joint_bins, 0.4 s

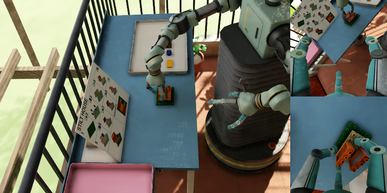R joints 77 2 -81 55 -140 108 36, 591 2 56, -2 0 -100, -95 31 2, 64, tips 0 -12 147, 48 26 147, -47 26 147. L joints -10 67 43 129 -108 95 -131, 386 367 279, 57 -51 -64, -68 -73 -2, 142, tips 0 82 147, 71 -41 147, -71 -41 147. Torso joints 303. Base. Camera 805 1111 1332, -9 -65 -76, -97 23 -9

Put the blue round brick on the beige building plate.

131 129 128 130 129 131 128 111 128 128 128 128 128 128 128 128 128 128 128 128 128 128 128 128 255 128 128 128 128 128 128 128 128 128 128 128 128 128
